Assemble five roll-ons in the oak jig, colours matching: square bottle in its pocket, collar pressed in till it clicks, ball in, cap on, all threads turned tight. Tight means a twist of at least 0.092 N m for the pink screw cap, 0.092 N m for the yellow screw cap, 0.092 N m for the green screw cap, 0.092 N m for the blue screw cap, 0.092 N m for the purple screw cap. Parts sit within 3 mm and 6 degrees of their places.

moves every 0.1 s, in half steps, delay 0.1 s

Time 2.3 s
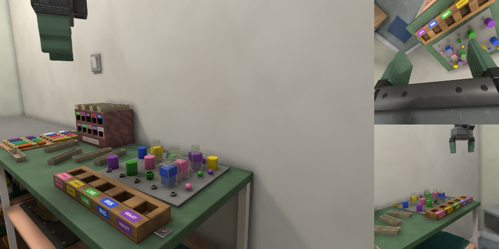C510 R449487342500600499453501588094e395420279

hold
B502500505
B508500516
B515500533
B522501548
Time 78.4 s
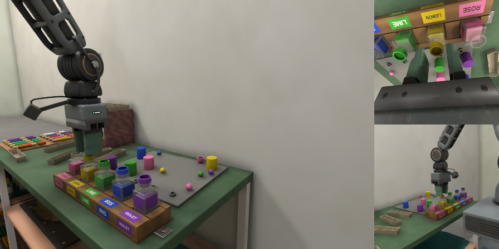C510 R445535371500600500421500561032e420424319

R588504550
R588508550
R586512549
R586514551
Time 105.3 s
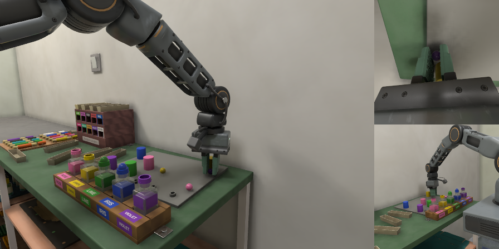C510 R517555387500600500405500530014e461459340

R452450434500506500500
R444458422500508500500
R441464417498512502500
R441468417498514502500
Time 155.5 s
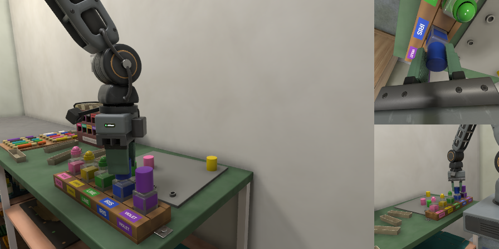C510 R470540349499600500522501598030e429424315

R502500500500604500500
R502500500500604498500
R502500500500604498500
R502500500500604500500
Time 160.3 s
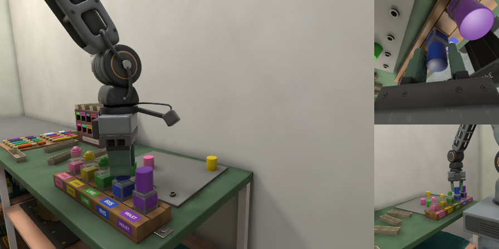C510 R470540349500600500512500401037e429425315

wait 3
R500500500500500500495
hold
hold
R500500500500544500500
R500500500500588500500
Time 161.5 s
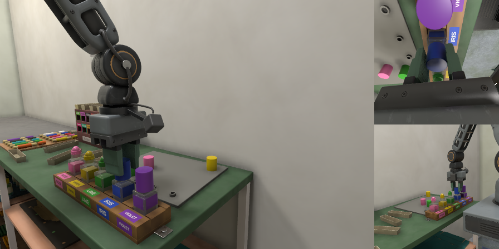C510 R470540349500600499434499425030e429425315

R502500502500606500500
R502500502500606500500
R502500502502606498500
R502502502502606498500
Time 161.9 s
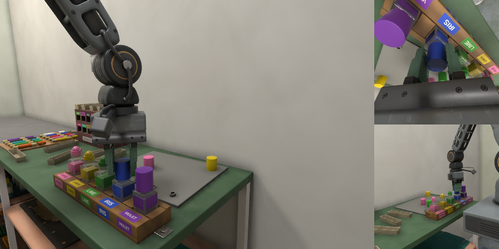C510 R470540349499600499400499495030e429425315

R502500502502606498500
R502500502500606500500
R504500503500606500500
R504502501500608498500
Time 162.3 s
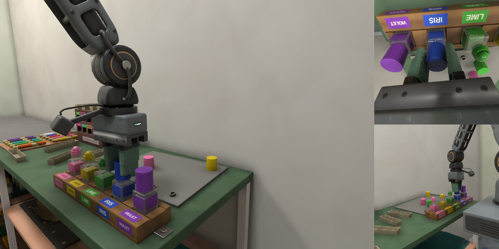C510 R470540349499600499427500568030e430425315

R502502500502608498500
R502502500500606498500
R504502501500606498500
R504502501500606498500
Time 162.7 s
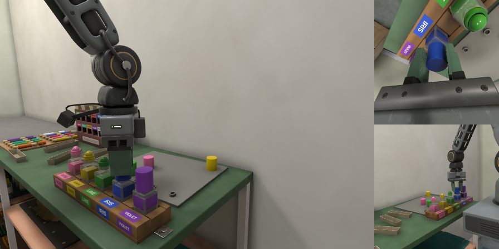C510 R470541349499600499499501600030e430425315

R504502501500606498500
R502502500500606498500
R502502500500606498500
R502500500500606500500
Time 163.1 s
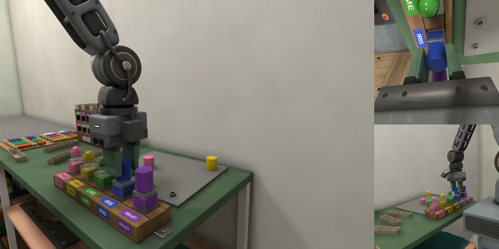C510 R470541349499600500571501570030e430425315

R502500498500606500500
R502500498500606498500
R502502500498606498500
R502502500498604500500
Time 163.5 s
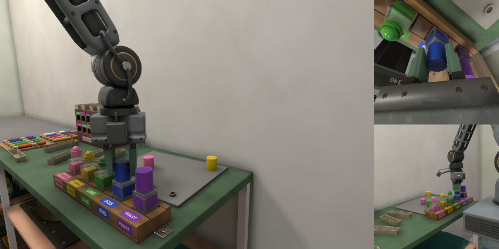C510 R470541349499600500600501497030e430425315

R502500498500592500500
R500500498500574498510
R500500498500542498507
hold
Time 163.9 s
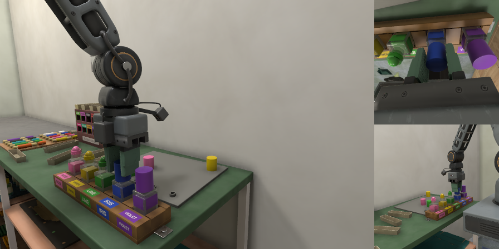C510 R470541349500600500579500439030e430425315

hold
hold
hold
R500500502500494500500
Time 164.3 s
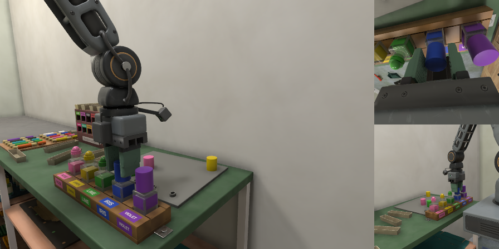C510 R470541349500600500578500437037e430425315

R500500500500464500500
R500500500500430500500
R500500500500414500500
R500500500498412500500
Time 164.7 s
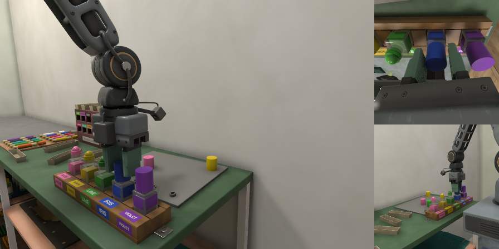C510 R470541349500600500595500468037e430425315

R500500500498412500500
R500500500500416500500
R500500500500426500500
R500500500500440500500
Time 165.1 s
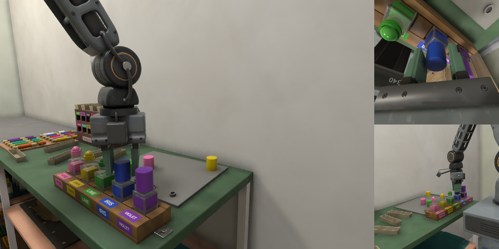C510 R470541349500600499595500532037e430425315

R500500500500464500500
hold
hold
R500500500500502500489
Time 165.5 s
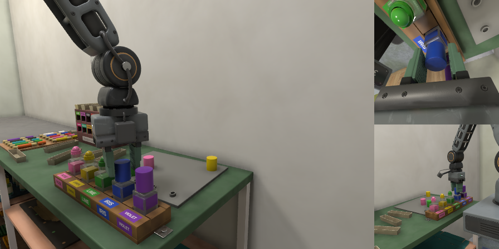C510 R470541349500600499585500552037e430425315

hold
hold
hold
hold
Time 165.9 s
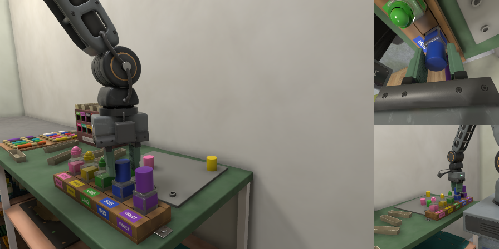C510 R470541349500600499586500551030e430425315

hold
R500500500500502500496
R500500500500514500500
R500500500500530502500
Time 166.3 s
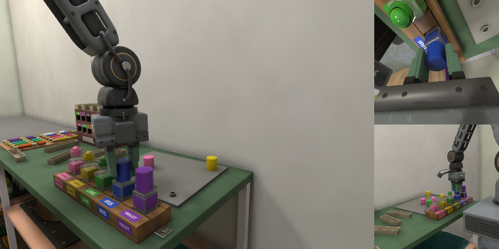C510 R470541349500600499587500550030e430425315

R502500500500542502500
R502500500500548500500
R502500500500546498500
R502500500500542498500
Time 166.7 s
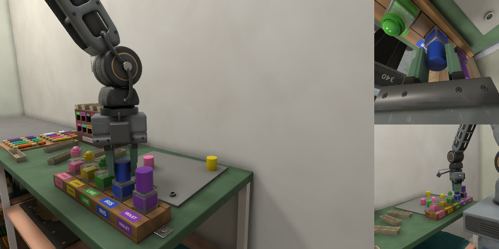C510 R470541349499600499598501520030e430425315

R502500500500536498500
R502500500500530500500
R502500500500522500500
R500500500500500500500
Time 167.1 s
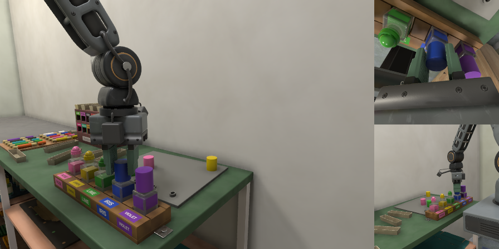C510 R470541349499600499600501496030e430425315

hold
R500500500500496500500
hold
hold
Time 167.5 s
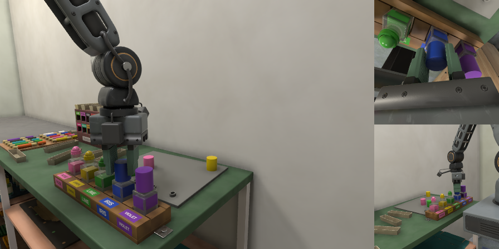C510 R470541349499600499600501498030e430425315

R500500500500500500512
hold
hold
hold
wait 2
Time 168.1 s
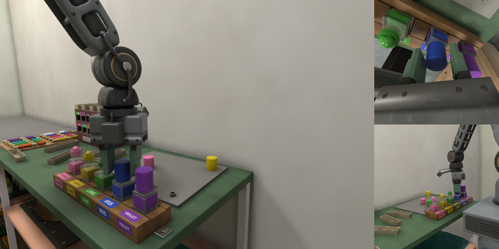C510 R470541349499600499600501498042e430425315

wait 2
R500486500500488500500
R500470502500472500500
R498458508500444500500
R496454520500418500500
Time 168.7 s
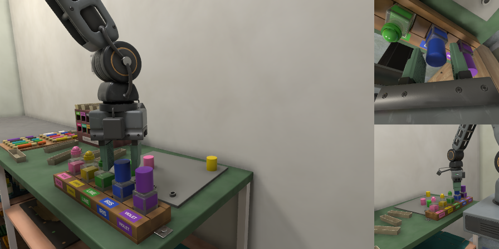C510 R470537349499600499599501513042e426423312

R492470539500408500500
R489492555502406502500
R490508563502406502500
R490514563500408500500
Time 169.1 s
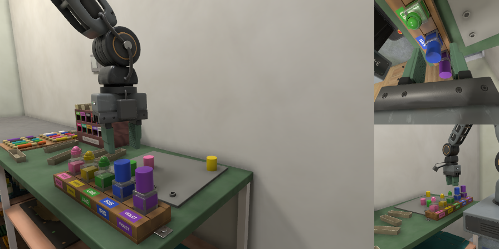C510 R468532360499600499561501579042e426424316

R488520561500408500500
R488522561502406500500
R488522561502406500500
R488524559502406500500
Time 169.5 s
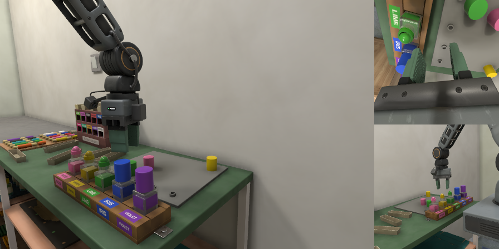C510 R465536372500600499503501600042e429428325

R490526559502408500500
R491524555500408500500
R491524547500406500500
R493522537502408500500
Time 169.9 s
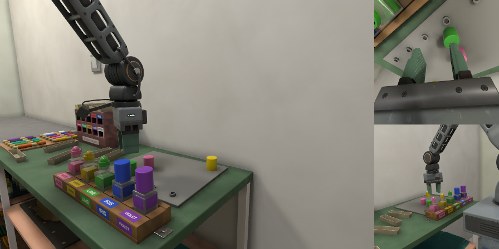C510 R463542385500600499437501578042e431433335

R495518524502418500500
R498514512500434500500
R499508504500462500500
hold
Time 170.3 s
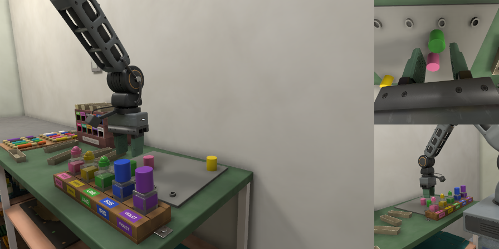C510 R462545389500600499405500532042e432435338

R500500500
hold
R500504500500500500500
R500518498
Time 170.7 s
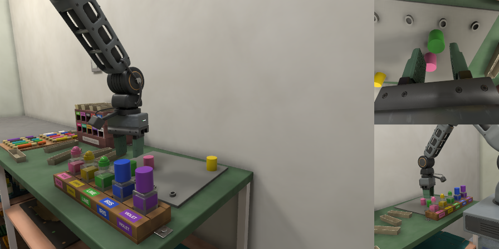C510 R462546390500600499405500530042e432436338

R502532500
R502542500
R500542500
R500530500
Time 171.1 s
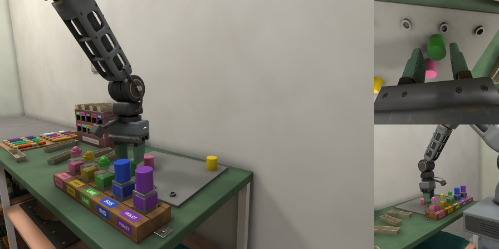C510 R462553389500600499405500530042e435440342

R500516500
hold
hold
R500500500500500500484
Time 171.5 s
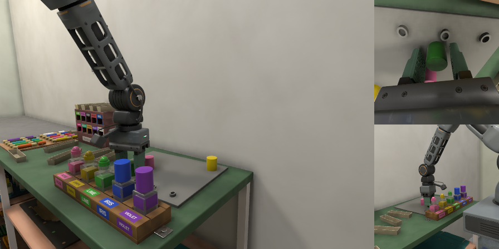C510 R462556389500600499405500530042e436441343

hold
hold
hold
hold
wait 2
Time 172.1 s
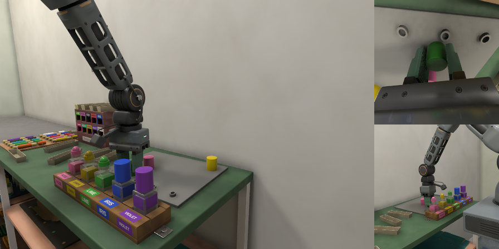C510 R462556389500600499405500530030e436441343

R500500500500500500495
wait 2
R500486500500488500500
R500470500500472500500
R500452498500444500500
R499442496500418500500
